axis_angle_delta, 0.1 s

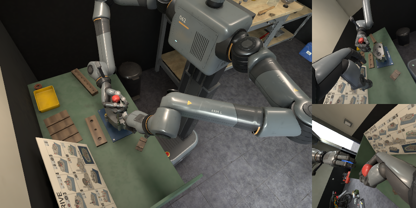R 471 8 1149, -47 88 0, 82 44 -37, 0, tips 16 37 122, 24 49 125, 6 50 123, -14 60 120. L 492 140 1164, 0 -1 -100, -22 97 -1, 58, tips 16 -9 124, 27 -84 125, 6 -84 125, -13 -40 67. Base. Camera 698 393 1807, -42 -39 -82, -77 62 10

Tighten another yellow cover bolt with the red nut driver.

right position: 0.5 0.1 0.0; rotation: 0.00 0.00 -1.00 9.5; thumb: 0.1 0.8 -0.2; index: -0.1 -0.8 -0.3; middle: 0.0 0.0 0.0; ring: 0.0 0.0 0.0
left position: 0.0 0.0 0.0; gripper: 5.8; thumb: 0.0 0.0 0.0; index: 0.1 0.0 0.0; middle: 0.0 0.0 0.0; ring: 0.0 0.0 0.0
base: 0.0 0.0 0.0
